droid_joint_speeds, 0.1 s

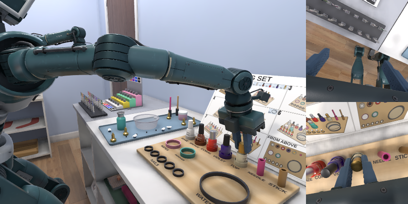R joints 101 69 -122 47 -67 61 -15, 497 -664 74, 29 -6 -95, -20 -98 0, 20. L joints 123 53 -101 112 -66 98 -122, 393 223 263, 0 0 -100, 0 -100 0, 110. Torso joints 342. Base. Camera -37 -863 335, 65 72 -23, 74 -67 -1

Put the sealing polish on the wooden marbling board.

[0.01, 0.01, 0.00, 0.02, -0.01, 0.00, 0.01, 0.63, 0.00, 0.01, 0.00, 0.01, 0.00, 0.00, 0.00, 0.00, 0.000, 0.000, 0.000, 0.00]
